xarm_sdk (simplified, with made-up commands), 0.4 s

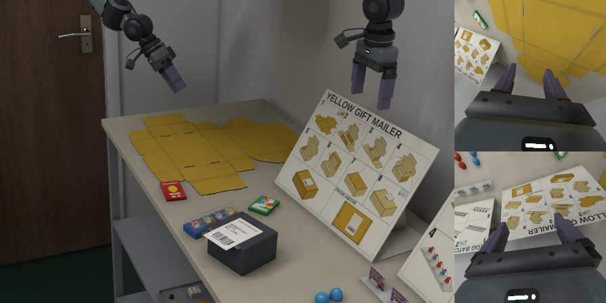R 397 -499 354, 0 0 -100, 0 100 0, 94. L 140 84 199, 45 -44 -78, 12 89 -44, 57. Base. Camera -462 -1616 863, 37 82 -44, 92 -40 4
right.set_servo_cartesian([397.4, -498.9, 354.1, -180.0, 0.0, -180.0])
right.set_gripper_position(850)
left.set_servo_cartesian([139.6, 84.1, 199.4, -150.4, 26.7, -173.3])
left.set_gripper_position(515)
base.move(0.0, 0.0, 0.0)

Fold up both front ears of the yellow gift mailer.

right.set_servo_cartesian([397.6, -498.8, 354.2, -179.9, 0.0, -180.0])
left.set_servo_cartesian([101.8, 153.1, 154.3, -163.2, 14.3, -178.2])
left.set_gripper_position(461)
base.move(-0.2, 0.1, 0.0)
